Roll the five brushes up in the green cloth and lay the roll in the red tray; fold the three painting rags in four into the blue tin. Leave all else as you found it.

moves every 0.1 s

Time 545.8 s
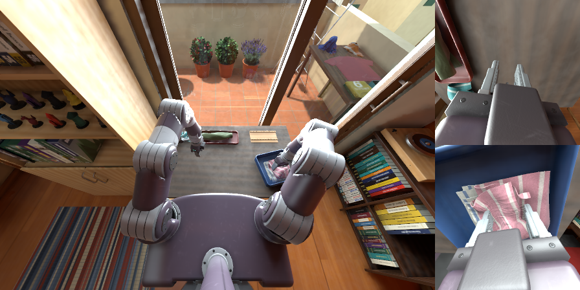C557 R600720351500600500597500525064e585599326 L471708369500600500475500403034e466588339 E500557

hold
hold
R500496499
R500492499e497496497 Le500501501
R499489499
R499488500
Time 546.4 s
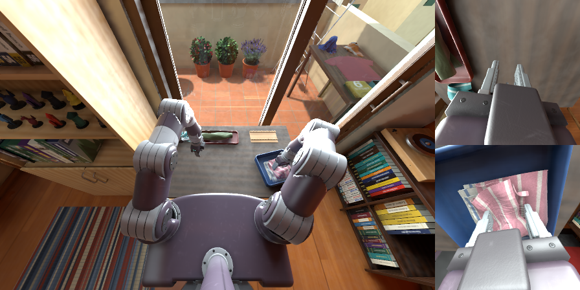C557 R600717351500600500597500525064e585597325 L471708369500600500475500403034e466588339 E500557

R499489500
R499489500
R499488500
R498487500
R498486500
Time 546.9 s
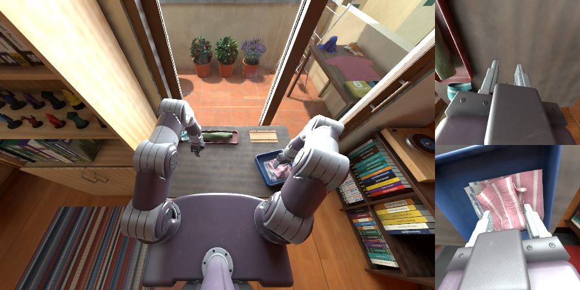C557 R600712351500600500597500525064e584592324 L471708369500600500475500403034e466588339 E500557

R498485499
R498485500
R498486500
R498486500
R498487500
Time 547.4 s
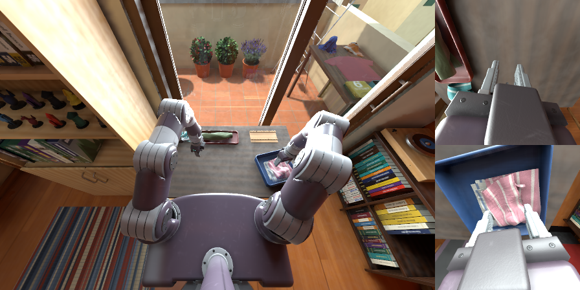C557 R599705351500600500597500525064e582586323 L471708369500600500475500403034e466588339 E500557

R498491500
hold
hold
hold
R501499498500493500481
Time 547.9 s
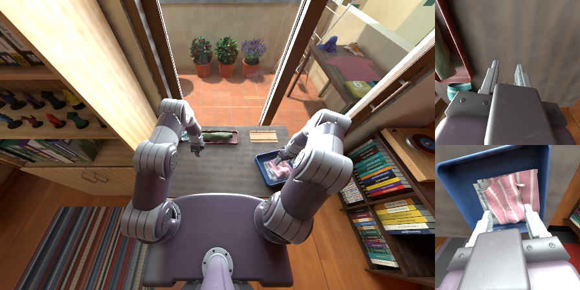C557 R599703352500600500597500526064e582584322 L471708369500600500475500403034e466588339 E500557

R502499497500485500500
R503499496500482500500
R503499496500482500500
R503499496500482500500
R503499496500482500500
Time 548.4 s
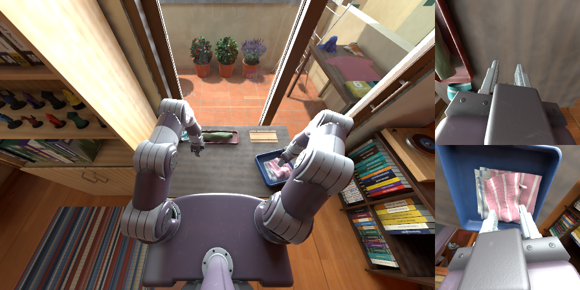C557 R601703350500600499583501555045e583585322 L471708369500600500475500403034e466588339 E500557

R503499496501482500500
R502498496501483500500
R503498496500483499500
R503499496500482499500
R503499496500482500500
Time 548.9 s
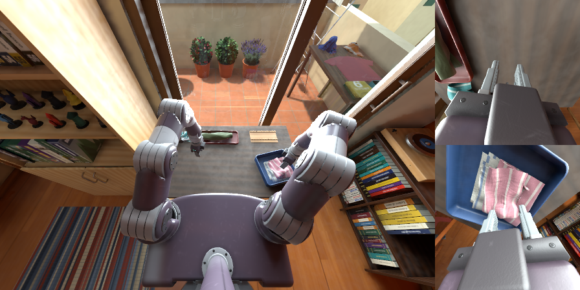C557 R603703349500600500561500579045e584584321 L471708369500600500475500403034e466588339 E500557

R503499496500482500500
R503500496500483500500
R503501495500483500500
R503501496500482500500
R503500496500482500500
